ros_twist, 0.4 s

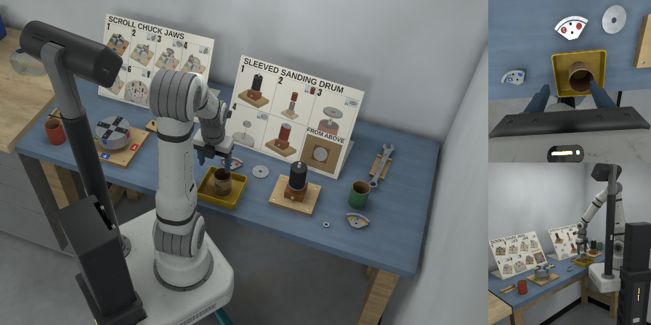R 297 223 974, 1 0 -100, 59 -81 0, 74. Base. Camera -233 -716 2203, 37 55 -75, 84 -55 1

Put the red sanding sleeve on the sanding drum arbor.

twist: {linear: {x: -0.134, y: 0.183, z: 0.063}, angular: {x: 0.00, y: 0.00, z: 0.00}}
gripper: {position: 0.074}
cmd_vel: {linear: {x: 0.000, y: 0.000}, angular: {z: 0.000}}
